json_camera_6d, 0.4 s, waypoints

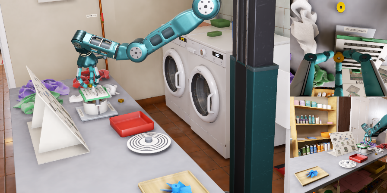R -260 -60 1858, 7 94 34, -9 35 -93, 29, tips 0 -23 152, 19 11 152, -20 12 152. Base. Camera 1514, -7 -94 -35
{"arm": {"position": [-0.260, -0.060, 1.858], "rotation": [0.994, -0.035, -0.107, -0.088, 0.350, -0.933], "gripper": 0.029, "thumb": [0.000, -0.023, 0.152], "index": [0.019, 0.011, 0.152], "middle": [-0.020, 0.012, 0.152]}, "base": [0.000, 0.000, 0.000]}

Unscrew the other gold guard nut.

{"arm": {"position": [-0.260, -0.060, 1.858], "rotation": [0.855, 0.120, -0.504, -0.513, 0.335, -0.790], "gripper": 0.009, "thumb": [0.000, -0.013, 0.148], "index": [0.006, 0.004, 0.146], "middle": [-0.007, 0.004, 0.146]}, "base": [0.000, 0.000, 0.000]}
